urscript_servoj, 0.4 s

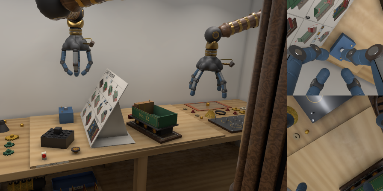R joints 48 91 -114 119 78 -69 -32, 568 -201 198, 0 0 -100, -24 97 0, 195, tips 0 -107 179, 107 0 179, 0 107 179, -107 0 179. L joints 49 78 -85 72 77 -91 9, 798 425 269, -1 -1 -100, -97 23 1, 39, tips 0 29 178, 30 0 179, 0 -29 179, -30 0 179. Torso joints 494. Base. Camera -449 611 479, 88 -39 -25, -40 -92 5
servoj([0.8448, 1.5882, -1.9920, 2.0710, 1.3662, -1.1961, -0.5527]) # right
rq_move(1) # right
set_thumb([0.000, -0.107, 0.179]) # right
set_index([0.107, 0.000, 0.179]) # right
set_middle([0.000, 0.107, 0.179]) # right
set_ring([-0.107, 0.000, 0.179]) # right
servoj([0.8605, 1.3565, -1.4870, 1.2606, 1.3497, -1.5848, 0.1621]) # left
rq_move(204) # left
set_thumb([0.000, 0.029, 0.178]) # left
set_index([0.030, 0.000, 0.179]) # left
set_middle([0.000, -0.029, 0.179]) # left
set_ring([-0.030, 0.000, 0.179]) # left
set_torso([0.494])
set_base([0.000, 0.000, 0.0000])

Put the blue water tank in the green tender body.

set_thumb([0.000, -0.108, 0.178]) # right
servoj([0.8317, 1.3086, -1.5175, 1.1194, 1.3113, -1.5001, -0.2353]) # left
rq_move(203) # left
set_thumb([0.000, 0.030, 0.179]) # left
set_index([0.030, 0.000, 0.178]) # left
set_middle([0.000, -0.030, 0.178]) # left
set_ring([-0.030, 0.000, 0.178]) # left
